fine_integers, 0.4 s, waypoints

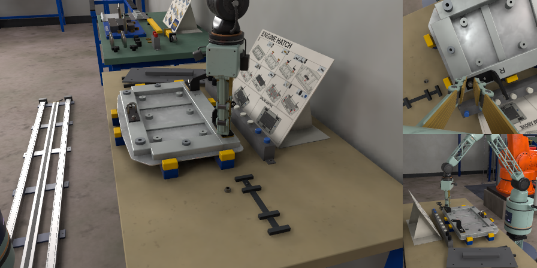R 782 5 94, 1 0 -100, 50 87 0, 22. Camera 468 -842 558, 25 84 -48, 96 -28 0
78225,547,9415,8037,30310,-10,2243

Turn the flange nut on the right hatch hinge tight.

79267,712,9254,8080,30371,-15,2213
